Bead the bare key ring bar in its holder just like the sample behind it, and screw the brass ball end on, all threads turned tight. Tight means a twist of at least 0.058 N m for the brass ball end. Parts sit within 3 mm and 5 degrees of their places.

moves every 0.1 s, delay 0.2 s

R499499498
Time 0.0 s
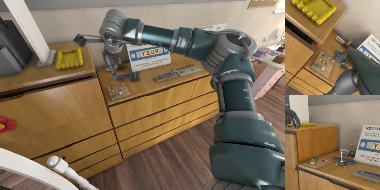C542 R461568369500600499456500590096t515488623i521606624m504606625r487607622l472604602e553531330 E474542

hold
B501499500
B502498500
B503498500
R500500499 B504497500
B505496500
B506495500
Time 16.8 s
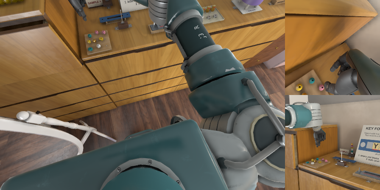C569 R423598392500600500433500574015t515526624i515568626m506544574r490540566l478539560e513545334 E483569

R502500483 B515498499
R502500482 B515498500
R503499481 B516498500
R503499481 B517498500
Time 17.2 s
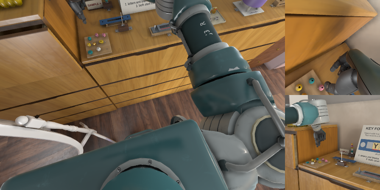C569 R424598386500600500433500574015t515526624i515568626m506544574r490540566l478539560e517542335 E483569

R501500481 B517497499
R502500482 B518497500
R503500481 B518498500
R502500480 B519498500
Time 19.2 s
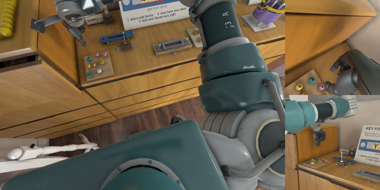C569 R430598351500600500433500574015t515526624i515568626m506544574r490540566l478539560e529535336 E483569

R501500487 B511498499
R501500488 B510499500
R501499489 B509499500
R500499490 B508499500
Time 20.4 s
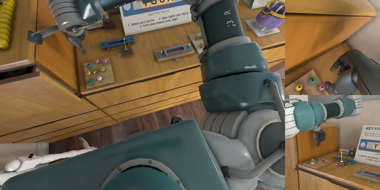C569 R431598342500600500433500574015t515526624i515568626m506544574r490540566l478539560e529534336 E483569

E505493
E522472
E544442
R499500498 E561419
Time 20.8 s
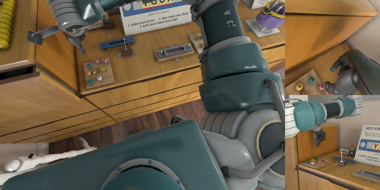C569 R432598342500600500433500575015t515526624i515568626m506544574r490540566l478539560e530534335 E483569

E564415
E549434
hold
hold
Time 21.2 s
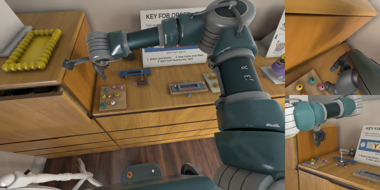C552 R456602349500600500452500588015t515526624i515568626m506544574r490540566l478539560e550538321 E496551

hold
hold
hold
hold
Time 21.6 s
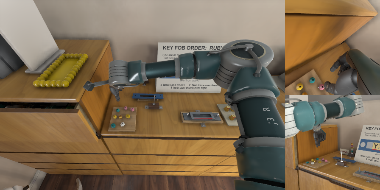C546 R464603350500600500458500591015t515526624i515568626m506544574r490540566l478539560e556539316 E500546

R498507499
R496514498500499500500
R495519498
R495519499500499500500
R496518499500499500500
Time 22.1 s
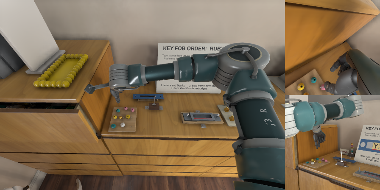C546 R464607350500600500457500590015t515526624i515568626m506544574r490540566l478539560e556541316 E500546

R496518498
R497515498500499500500
R497511498
R497506499
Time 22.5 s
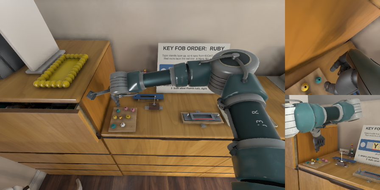C546 R462615350500600500456500590015t515526624i515568626m506544574r490540566l478539560e554546317 E500546

hold
hold
hold
hold
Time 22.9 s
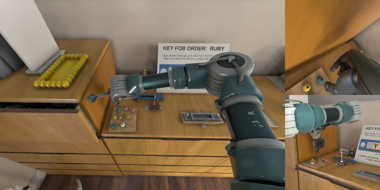C546 R462617350500600500456500590015t515526624i515568626m506544574r490540566l478539560e553547317 E500546

hold
R500499498
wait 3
R499508499
R499516499
R498521498
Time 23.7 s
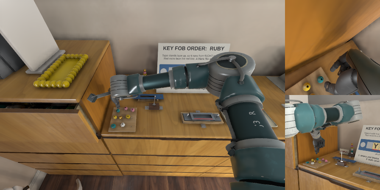C546 R462616350500600500456500590015t515526624i515568626m506544574r490540566l478539560e554547317 E500546

R498520499
R499519499
R500517499
R499513498
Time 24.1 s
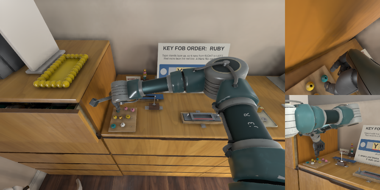C546 R462623350500600499456501590015t515526624i515568626m506544574r490540566l478539560e553551318 E500546

R499511498501499500500
R499508499
R499505499
hold
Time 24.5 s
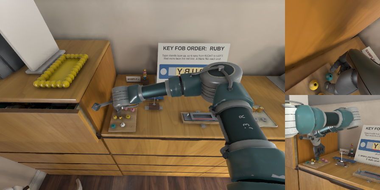C546 R462629350500600500455500589015t515526624i515568626m506544574r490540566l478539560e552555318 E500546

Ri500501500
hold
hold
R499500498i500502500
R499498498
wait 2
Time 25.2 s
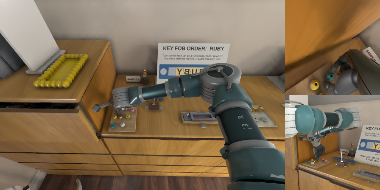C546 R462630350500600500455500589015t515526624i515568625m506544574r490540566l478539560e552555318 E500546

Ri500499500
hold
R499499499
Rt500504500i500495500
hold
Rt500504500i500495500
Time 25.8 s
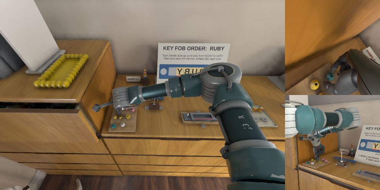C546 R462629350500600500455500589015t515525624i515568625m506544574r490540566l478539560e552555318 E500546

Rt500504500i500495500
Ri500495500
Rt500504500i501494500
Rt500502499i500496498l500500499
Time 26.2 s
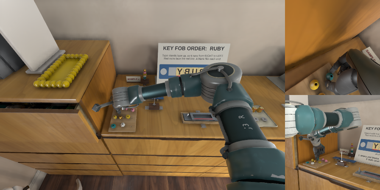C546 R462629350500600500455500589008t515530624i515563626m506544574r490540566l478539560e552555318 E500546

Rt501505499i501494498m500500497r500500497l501500497
Rt501505498
Rt501508498i501494498m500500497r500500497
Rm500500497r500500497l500500497
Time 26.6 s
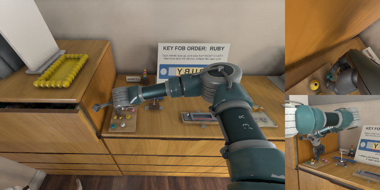C546 R462629350500600500455500589007t515530624i516560625m506544573r490540565l479539558e552555318 E500546

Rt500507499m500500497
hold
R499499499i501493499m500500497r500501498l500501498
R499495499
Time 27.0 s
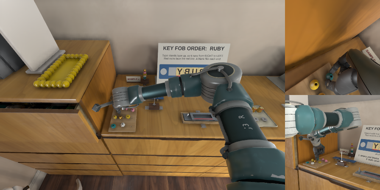C546 R462629350500600500455500589006t515531624i516560625m506544569r490540561l479539555e552555318 E500546

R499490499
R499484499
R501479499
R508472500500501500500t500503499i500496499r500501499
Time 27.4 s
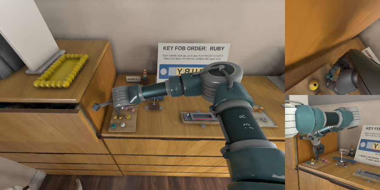C546 R462628350500600500455500589006t515531625i516560626m507544567r490541560l478540554e552554318 E500546

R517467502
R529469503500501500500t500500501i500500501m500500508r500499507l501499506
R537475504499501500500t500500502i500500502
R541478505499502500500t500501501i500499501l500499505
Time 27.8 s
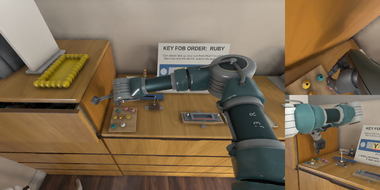C546 R465617350500600501456499590000t515538623i517552624m507544567r490542559l478540553e557548317 E500546

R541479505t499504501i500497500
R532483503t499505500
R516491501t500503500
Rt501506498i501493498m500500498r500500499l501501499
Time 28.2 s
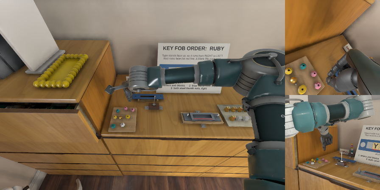C546 R481608352500600500457500591000t515538625i517552626m507544574r490540566l479539559e571542311 E500546

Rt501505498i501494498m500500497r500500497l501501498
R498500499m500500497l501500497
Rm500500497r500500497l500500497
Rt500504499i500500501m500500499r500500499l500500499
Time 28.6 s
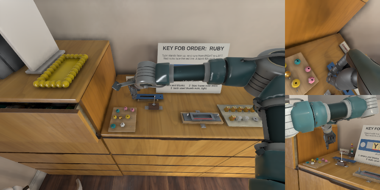C546 R485606353500600500457500590000t515540625i517551625m507544573r490540565l479539559e575541309 E500546

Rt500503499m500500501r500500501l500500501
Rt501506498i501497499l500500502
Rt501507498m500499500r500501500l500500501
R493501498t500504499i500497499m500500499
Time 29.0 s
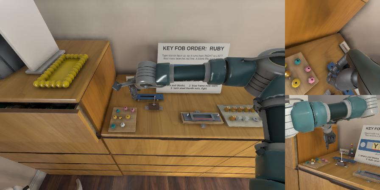C546 R485606353500600500457500590000t515540625i517552626m507544571r490540563l479539557e575541309 E500546

R482503496t500496500i499505500m500500501r500500501
R466506494500499500500t500487500i498514500m500500503l500500501
R452509492t500484500i499514500r500500502l500500502
R449513492t500488500i499512500r500500502
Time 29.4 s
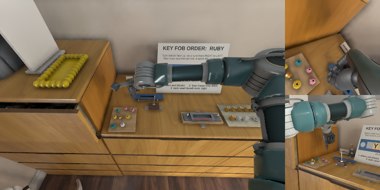C546 R482606353500600500457500590000t515540624i516553626m507544571r490541563l479539558e572541310 E500546

R456516493501499500500i499506500
R471519495
R486519496501499500500
R496517498i500501500
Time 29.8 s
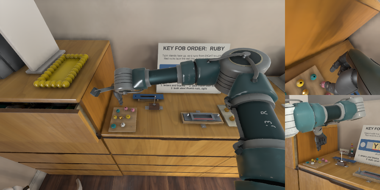C546 R465611350500600500456500590015t515526624i515567626m507544574r490540566l478539560e557545316 E500546

R500514499
R500509499
hold
hold
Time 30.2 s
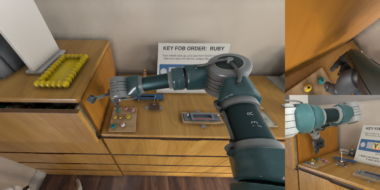C546 R461618350500600500456500590016t515525624i515569626m507544574r490540566l478539560e553549318 E500546

hold
R499508497
R498516497
R498520497
R499517498
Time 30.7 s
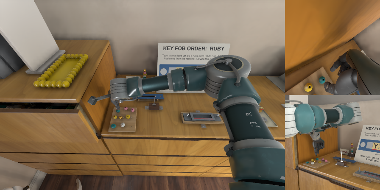C546 R461620350500600500456500590016t515525624i515569626m507544574r490540566l478539560e553550318 E500546

R499514498
R499511499
R499508499
R499505499
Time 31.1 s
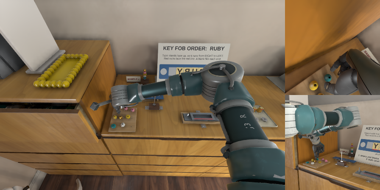C546 R461628349500600500456500590016t515525624i515569626m507544574r490540566l478539560e552555318 E500546

hold
hold
hold
Rt500505500i500495500
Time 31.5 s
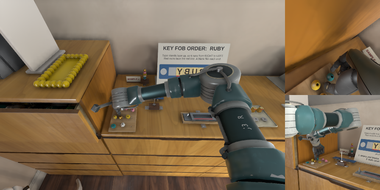C546 R461629349500600500456500590016t515525624i515569626m507544574r490540566l478539560e552556318 E500546

hold
Rt500505500i500494500
Rt500504500i500494500
Rt500504500i501494500
Rt500502500i500497500
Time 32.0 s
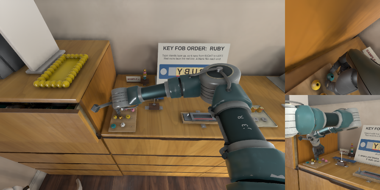C546 R461629349500600500456500590009t515530624i515563626m507543574r490540566l478539560e552556318 E500546

Rt500504499i501495498m500500499r500500499l500500499
Rt501506498i501493497m500500497r500500497l500500497
Rt501508498i502492498l501500497
Ri501493498m500500497r500500497
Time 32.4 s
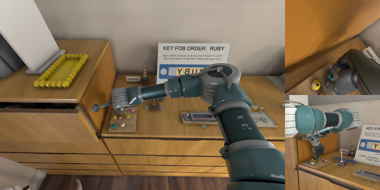C546 R461629349500600500456500590007t515531625i515561626m507544574r490540566l478539559e552556318 E500546

Rm500500497r500500497l501501498
Rm500500497l500500498
hold
R499499499m500500497r499501498l500501498
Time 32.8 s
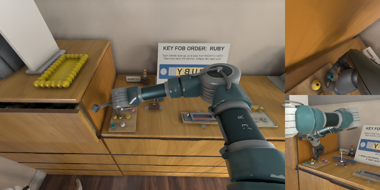C546 R461629349500600500456500590006t515531624i516560626m507544570r490540562l479540556e552556318 E500546

R499495499
R499490499
R499484499
R501479499
R508472500
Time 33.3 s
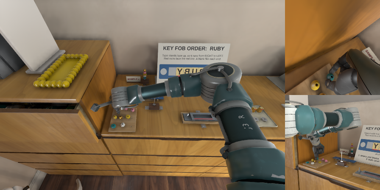C546 R461628349500600500456500590006t515531625i516560626m507544566r490541560l479541554e552555318 E500546

R518467502
R529469504500501500500
R537474505
R541478505499502500500
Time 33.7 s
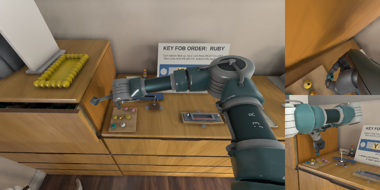C546 R465618349500600501456500590006t515531625i516560626m507544566r490541560l478541554e557548317 E500546

R542479506
R541479506e535487482
R541479505500501499500e534487480
R542480505500502499500e533491479
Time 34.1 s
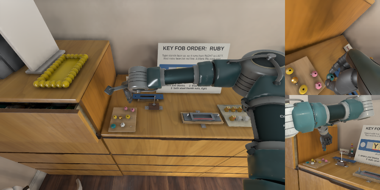C546 R480608352500600500457500591006t515531625i516560626m507544566r490541560l478541554e571543311 E500546

R542482505500502500500e532495478
R539487505e529498479
R534494504500501500500e525500481
R526499503
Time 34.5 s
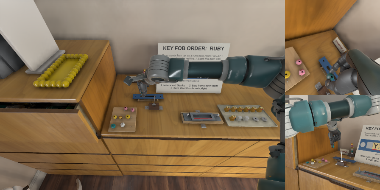C546 R498600355500600500459500591006t515531625i516560626m507544566r490541560l478541554e585539303 E500546

R519500503
R512501502
R509501500
R504500499
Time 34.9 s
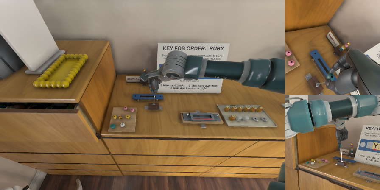C546 R509599357500600500460500592006t515531625i516560626m507544566r490541560l478541554e593539297 E500546

hold
hold
hold
R498505499
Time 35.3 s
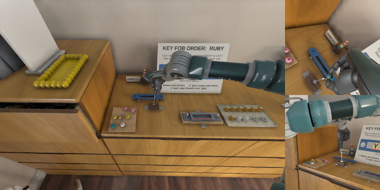C546 R512599357500600500460500592006t515531625i516560626m507544566r490541560l478541554e594540295 E500546

R498510499
R498514500
R498513500
R498510499
R498507499
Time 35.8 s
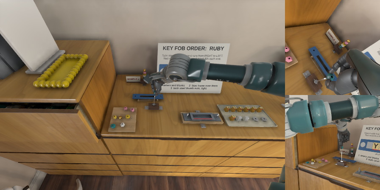C546 R511602358500600500460500592006t515531625i516560626m507544566r490541560l478541554e594541296 E500546

R498505498
R499506499
R499507499
R499510499
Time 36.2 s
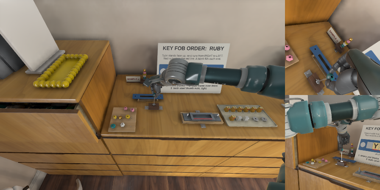C546 R511606358500600500460500592006t515531625i516560626m507544566r490541560l478541554e594543297 E500546

R499514498
R499519498
R499523498
R499523499
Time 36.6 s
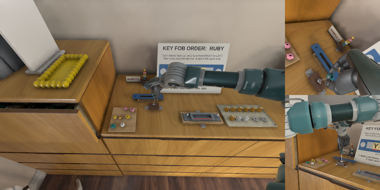C546 R511610358500600500460500592006t515531625i516560626m507544566r490541560l478541554e594545297 E500546

R499521499
R499517499
R499512498
R499508498
